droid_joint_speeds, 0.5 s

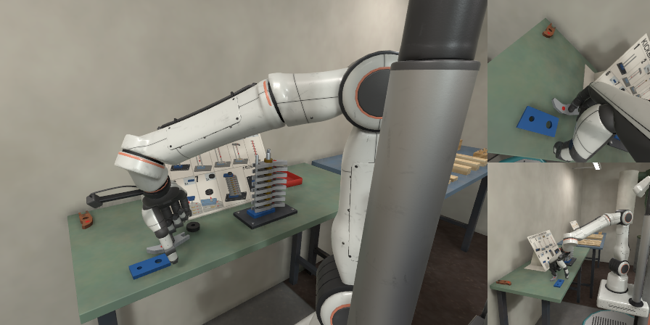R joints -42 -4 119 -56 75 46, 444 204 32, -19 -20 -96, 96 -26 -14, 53, tips 21 16 177, 21 118 178, 8 62 105, -14 57 93, -30 55 84. Torso joints 275. Base. Camera -156 380 451, 79 -53 -30, -55 -84 2

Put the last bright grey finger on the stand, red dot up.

[0.01, -0.03, -0.15, -0.04, 0.25, -0.05, 0.70, 0.003, 0.026, -0.032, -0.003, 0.003, 0.000, 0.000, 0.000, 0.000, 0.000, 0.000, 0.000, 0.000, 0.000, 0.000, 0.000, 0.000, 0.000, 0.000]
